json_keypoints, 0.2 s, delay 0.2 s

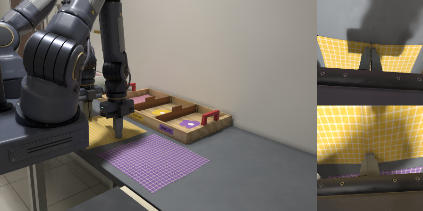R 301 -134 795, 0 -10 -100, 100 -4 0, 0. L 308 76 794, -1 -9 -100, 100 -4 0, 2. Base. Camera -217 -819 1192, 68 66 -31, 71 -70 6
{"right": {"points": [301.9, -122.3, 914.2, 291.3, -133.7, 794.7, 311.3, -134.5, 794.7]}, "left": {"points": [309.0, 87.6, 913.4, 319.3, 75.8, 793.9, 297.3, 76.7, 793.9]}, "base": [0.0, 0.0, 0.000]}

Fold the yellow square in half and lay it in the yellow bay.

{"right": {"points": [301.9, -122.5, 919.5, 271.3, -133.0, 800.1, 331.2, -135.5, 800.0]}, "left": {"points": [310.0, 87.7, 910.9, 320.3, 75.8, 791.4, 298.2, 76.7, 791.5]}, "base": [0.1, 0.0, 0.000]}
